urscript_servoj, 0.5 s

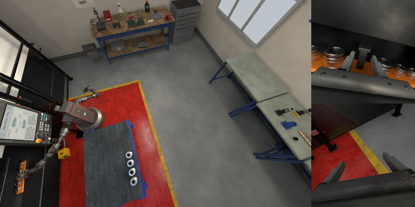R joints -52 38 70 115 -56 1 -120, 285 -640 293, 83 0 -56, 0 -100 0, 110. L joints 13 98 -16 32 -2 34 -83, 405 1008 663, 90 44 -1, 44 -90 -1, 48. Torso joints 96. Base. Camera -1555 485 2422, 4 -40 -92, -100 -7 -1
servoj([-0.8997, 0.6636, 1.2231, 1.9987, -0.9852, 0.0106, -2.0912]) # right
rq_move(0) # right
servoj([0.2349, 1.7185, -0.2741, 0.5651, -0.0433, 0.5907, -1.4548]) # left
rq_move(145) # left
set_torso([0.096])
set_base([0.000, 0.000, 0.0000])

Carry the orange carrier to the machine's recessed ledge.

servoj([-0.9002, 0.6640, 1.2238, 1.9992, -0.9856, 0.0104, -2.0902]) # right
servoj([0.8219, 1.7645, -0.7721, 0.7439, -0.1228, 0.5128, -1.5309]) # left
rq_move(130) # left
set_base([0.000, 0.000, -0.0001])
